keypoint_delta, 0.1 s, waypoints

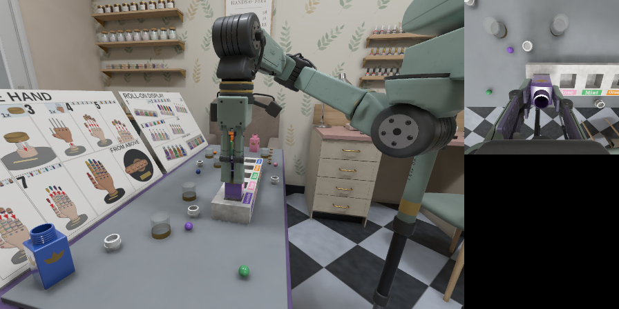R 8 152 403, 0 100 0, 22 0 98, 35. Base. Camera 263, 0 28 96, 100 -1 0

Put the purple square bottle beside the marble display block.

R499526500509501534494501466 B500500500
